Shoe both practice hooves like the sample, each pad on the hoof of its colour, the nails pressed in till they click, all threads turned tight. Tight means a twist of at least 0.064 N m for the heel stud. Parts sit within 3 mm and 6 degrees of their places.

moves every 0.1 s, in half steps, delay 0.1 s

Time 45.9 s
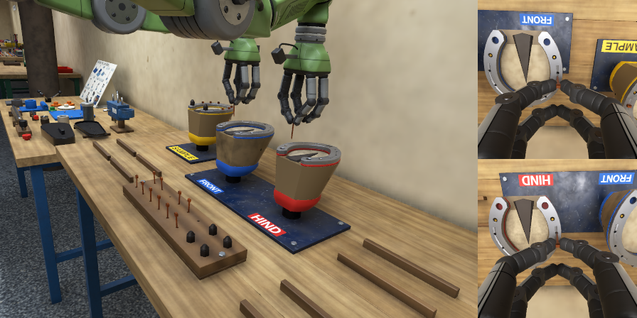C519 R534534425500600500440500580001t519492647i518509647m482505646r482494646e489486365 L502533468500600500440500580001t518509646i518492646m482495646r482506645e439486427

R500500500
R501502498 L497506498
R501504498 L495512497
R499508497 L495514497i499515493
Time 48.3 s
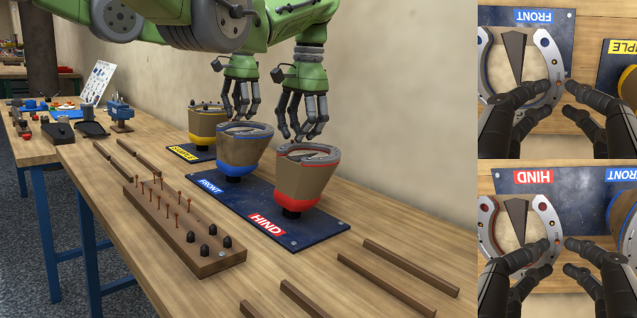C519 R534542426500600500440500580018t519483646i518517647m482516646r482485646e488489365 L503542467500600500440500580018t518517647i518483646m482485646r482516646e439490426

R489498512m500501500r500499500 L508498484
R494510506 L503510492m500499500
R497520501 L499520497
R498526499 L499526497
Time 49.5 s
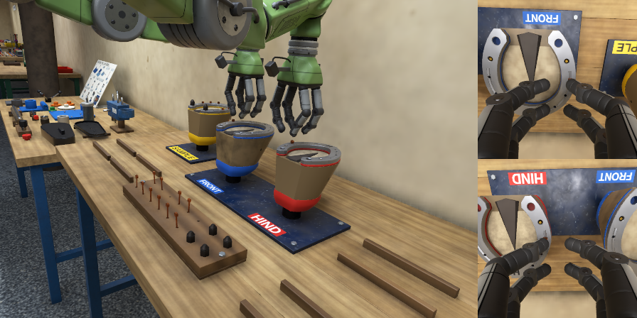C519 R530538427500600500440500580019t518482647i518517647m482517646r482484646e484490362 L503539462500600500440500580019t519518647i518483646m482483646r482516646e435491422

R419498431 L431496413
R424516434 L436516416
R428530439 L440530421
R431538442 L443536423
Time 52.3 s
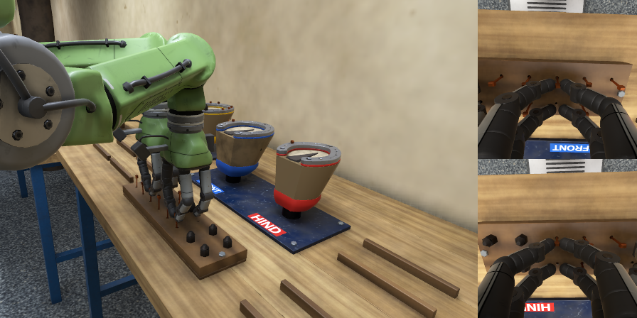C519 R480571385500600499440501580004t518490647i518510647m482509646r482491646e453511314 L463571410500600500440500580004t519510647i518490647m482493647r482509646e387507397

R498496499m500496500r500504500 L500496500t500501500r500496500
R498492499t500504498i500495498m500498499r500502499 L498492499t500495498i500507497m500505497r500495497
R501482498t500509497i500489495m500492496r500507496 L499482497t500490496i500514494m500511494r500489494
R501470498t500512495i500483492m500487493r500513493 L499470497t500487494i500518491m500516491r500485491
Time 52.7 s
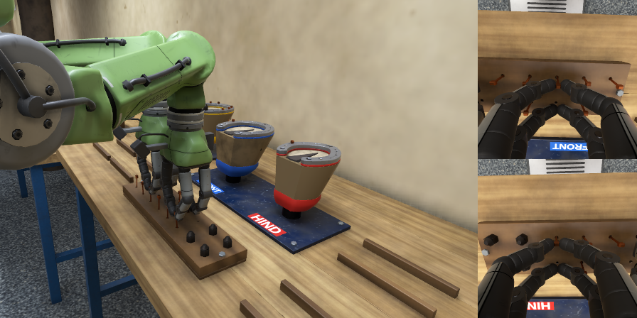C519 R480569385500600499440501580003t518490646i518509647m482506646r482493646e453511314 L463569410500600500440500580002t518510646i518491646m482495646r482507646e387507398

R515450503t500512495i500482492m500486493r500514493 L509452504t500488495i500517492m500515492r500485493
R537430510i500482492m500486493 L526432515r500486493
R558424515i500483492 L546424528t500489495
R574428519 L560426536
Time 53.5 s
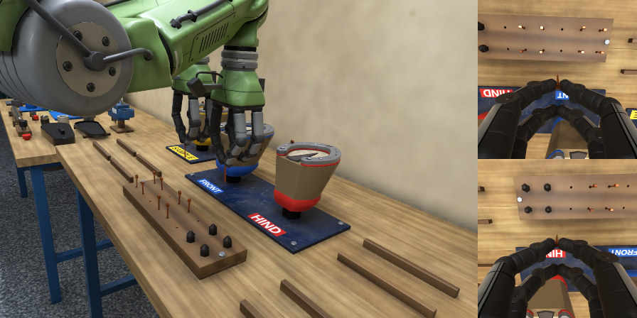C519 R506543392500600500440500580001t518491647i518508646m482505645r482494645e463502332 L483544422500600500440500580001t518509646i518492646m482495646r482506645e410498403

R590448524 L574448545
R591452522e559454552 L575452546e548486518
R595458523e564454552 L577456547e584466532
R594462525e568460550 L579462548e586460534
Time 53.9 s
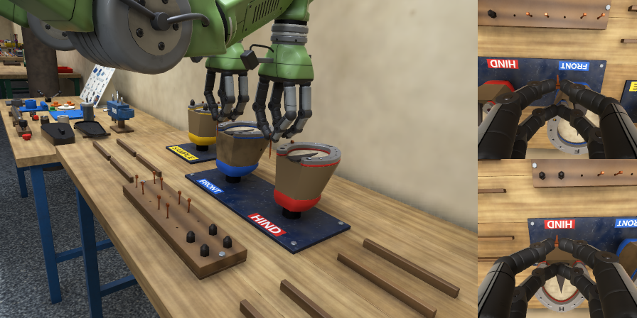C519 R525533397500600499440501580001t518491647i518508646m482505645r482494645e476492343 L499534432500600500440500580001t518509646i518492646m482495646r482506645e428492409

R596472526e570464547 L582470550
R599484525 L582484550
R588498523 L572498543
R563514518 L553512533
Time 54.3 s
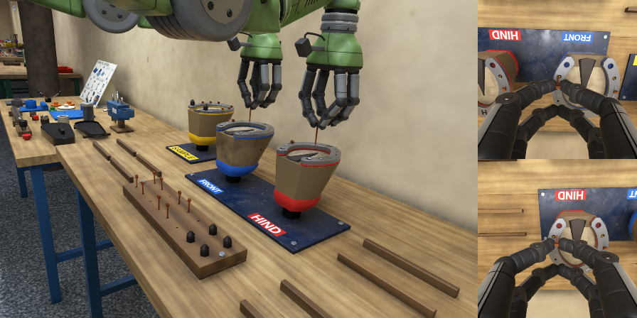C519 R546530403499600499439501580001t518491647i518508646m482505645r482494645e491485353 L516530442499600499440500580001t518509646i518492646m482495646r482506645e446484417

R533522508 L528522519
R511520502 L508522506502500497500
R498512499 L498516499
hold
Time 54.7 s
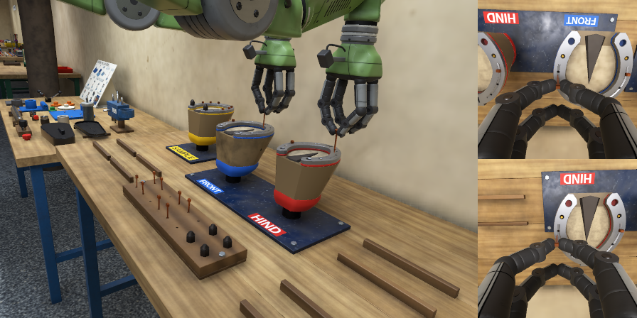C519 R551534404500600499440501580001t518491647i518508646m482505645r482494645e494486354 L520534445500600500440500580001t518509646i518492646m482495646r482506645e449484418

R496502499
hold
R500500500
hold
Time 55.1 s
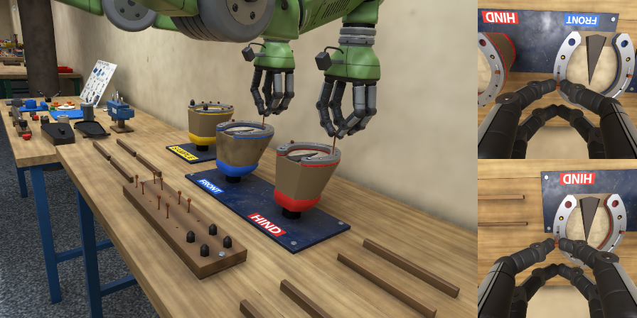C519 R551534404500600499440501580001t518491647i518508646m482505645r482494645e494486354 L521535445500600500440500580001t518509646i518492646m482495646r482506645e449485418

hold
L494498498
hold
hold
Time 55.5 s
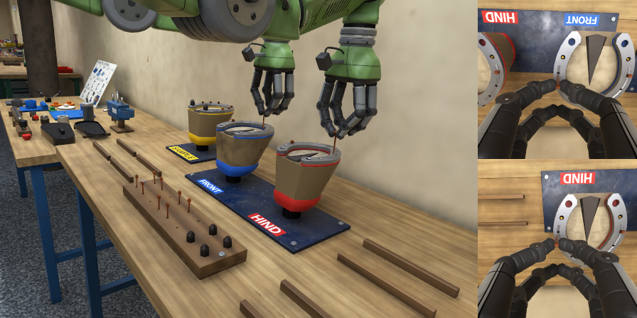C519 R551534404500600499440501580001t518491647i518508646m482505645r482494645e494486354 L520535445500600500440500580001t518509646i518492646m482495646r482506645e448485418

R498498499502500501500
hold
hold
R494500498
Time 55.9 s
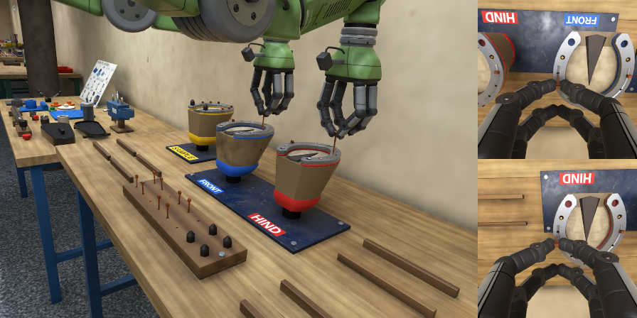C519 R551534404500600500440500580001t518491647i518508646m482505645r482494645e494486354 L520535445500600500440500580001t518509646i518492646m482495646r482506645e448485418

R491502499 L496500499
R491506499 L496506499
R496510499 L496512499
R498518499 L497518501
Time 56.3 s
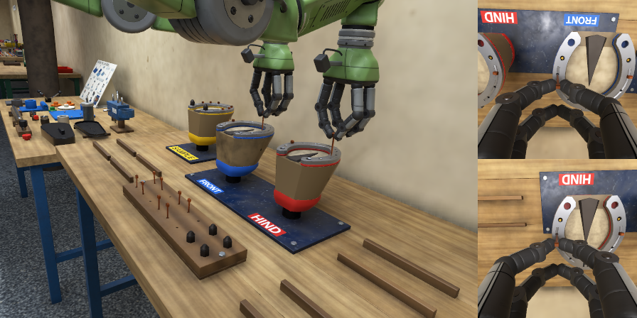C519 R550536404500600500440500580001t518491647i518508646m482505645r482494645e493487354 L520536445500600500440500580001t518509646i518492646m482495646r482506645e448486418

R500522500 L497520501
R498514499 L498514499
hold
hold
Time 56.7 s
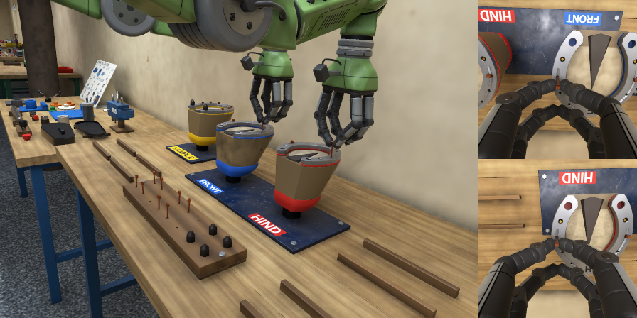C519 R550539404500600500440500580001t518491647i518508646m482505645r482494645e493489354 L520539445500600500440500580001t518509646i518492646m482495646r482506645e448487418

hold
hold
R500510500t500509496i500488495m500490495r500510495 L497508498t500492496i500512495m500511495r500489495
R500520500498500499500t500503499i500496499m500496499r500504499 L497518498t500497499i500504499m500504499r500496499
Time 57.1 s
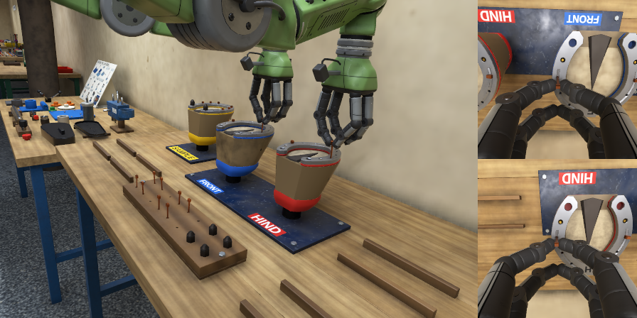C519 R550540404500600500439500580001t518491647i518508646m482506645r482494645e493489354 L520540445500600500440500580001t518509646i518492646m482495646r482506645e448487418

R499520502t500499500i500501500m500501500r500499500 L497520498t500501500i500499500m500499500r500501500
R497516501m500501500r500499500 L498516499t500501500m500499500r500501500
R498510499t500498499i500501499m500502499r500498499 L497512498t500502499i500499499m500498499r500502499
R497506498t500498500i500502500m500502500r500498500 Lt500502500i500498500m500498500r500502500
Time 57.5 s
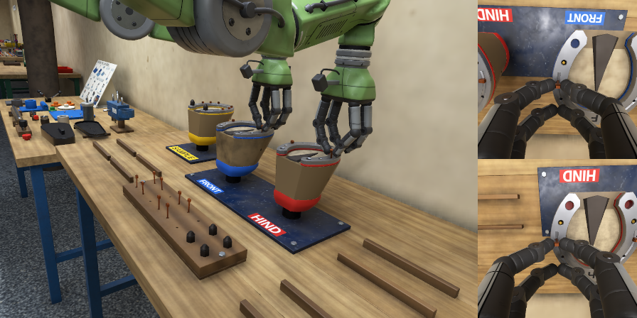C519 R551544405500600499440501580005t518489647i518510647m482507646r482492646e493490354 L520544445500600500440500580005t518511646i518490647m482493646r482508646e447488418

R497494501t500494500i500506500m500506500r500494500 L497494498t500506500i500494500m500493500r500506500
R496486502i500507500m500508501r500492501 L501486496i500494500m500491501r500507501
R489482509i500505500 L507484490r500506501
R483488515500502500500m500505501 L513486485
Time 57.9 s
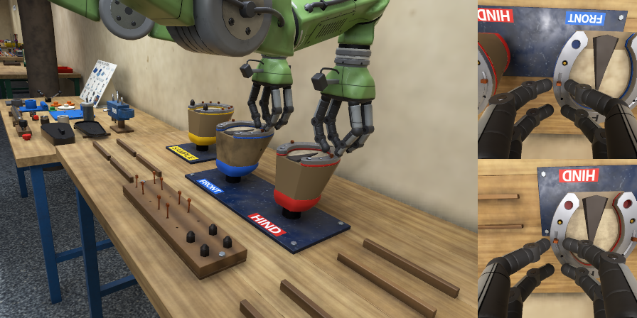C519 R550542405500600499440501580017t518483647i518516647m482514646r482486646e493490354 L521542444500600500440500580016t518517646i518484646m482485647r482514646e448488418

R486494514r500498501 L511494483m500498500r500502500
R492502509 L505504489i500499500r500502500
R496514502r500499500 L501514496
R497524501 L498522499
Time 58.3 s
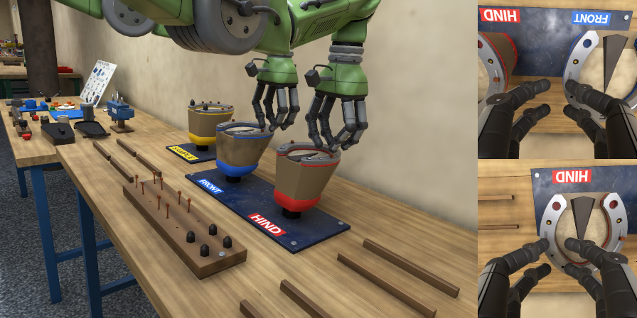C519 R548542408500600499440501580017t518483646i518517647m482517647r482483647e492490355 L523543442500600500440500580018t518517646i518483646m482484647r482517646e449487417

R496530499 L497530498
R496534499 L498534499t500500501
R496516499 L498518499497500501500
R497496501t500499502 L499496497
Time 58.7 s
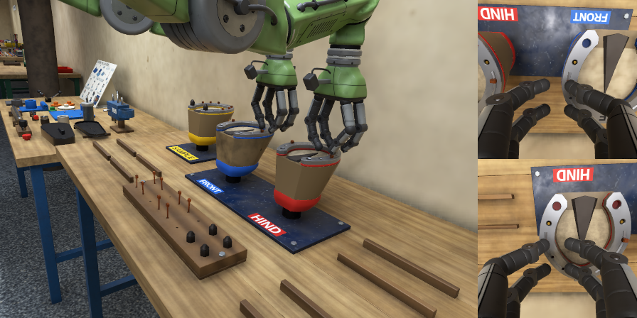C519 R548543408501600499440502580017t518483645i518517647m482517647r482483646e493490356 L522543442500600501440499580017t518516645i518483646m482483647r482517647e450486417

R496480499t501499502 L498480496t500502503
R485468497 L487468494t500502502
R449462490 L453460483t500501500
R415468486t500501499 L421464474t500499499
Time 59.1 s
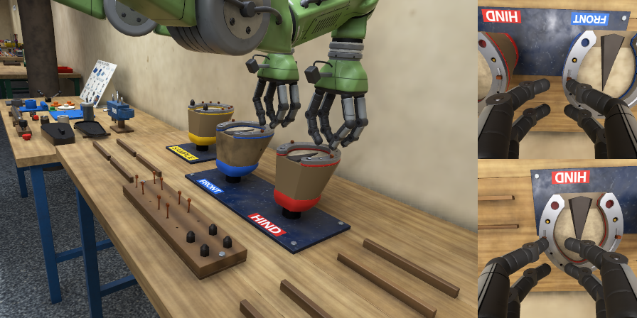C519 R545538408500600499440501580019t519482647i518517647m482517647r482483646e489490354 L520538441500600500440500580019t518518648i518483646m482483647r482517647e446487416

R399486485 L406482471
R400506488 L405502473
R405526491 L409520475
R409534492 L415528476
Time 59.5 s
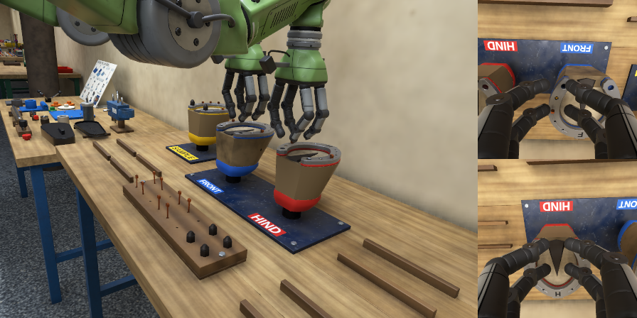C519 R524538405501600500440501580017t519483646i518517647m482517647r482483646e477495347 L500537435501600500440500580018t518517647i518483646m482483647r482517647e429493410

R413538490e472516481 L417536476e423536475
R412540487e477506484 L416542475e423538475
R411546486 L417546473
R411550486503498499500 L420552475
